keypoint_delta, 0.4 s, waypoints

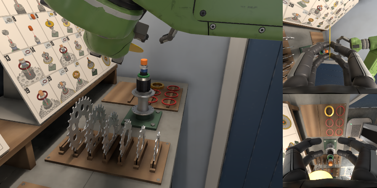R 36 123 627, 0 100 0, 97 0 -25, 37, tips 18 -26 130, 18 26 131, -18 26 131, -18 -26 131. L -47 77 427, -7 35 93, 29 -89 35, 0, tips 18 5 146, 18 -6 145, -18 -6 145, -18 6 145. Base. Camera 300, 1 41 91, 100 -2 0

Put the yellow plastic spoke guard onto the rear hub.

R501500500495499502503499500t500500500i500500500m500500500r500500500 L578525532449484496463487499t500479488i500529482m500529482r500473484 B500500500
